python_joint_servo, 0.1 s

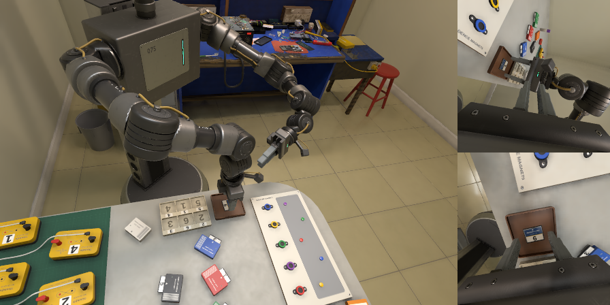R joints 98 15 -118 88 -64 9 -70, 556 -145 41, 0 0 -100, 80 -60 0, 56. L joints 67 22 -65 72 -52 32 -47, 589 -23 165, -12 -95 -30, -5 -29 95, 16. Torso joints 700. Camera 785 -562 801, -35 58 -74, 79 60 9
right.servo_j([1.709, 0.254, -2.065, 1.534, -1.115, 0.150, -1.222])
right.gripper.move(0.056)
left.servo_j([1.169, 0.377, -1.133, 1.264, -0.902, 0.559, -0.818])
left.gripper.move(0.016)
torso.move(0.700)

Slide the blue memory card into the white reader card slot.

right.servo_j([1.681, 0.251, -2.079, 1.523, -1.093, 0.129, -1.233])
left.servo_j([1.155, 0.367, -1.097, 1.254, -0.939, 0.544, -0.841])
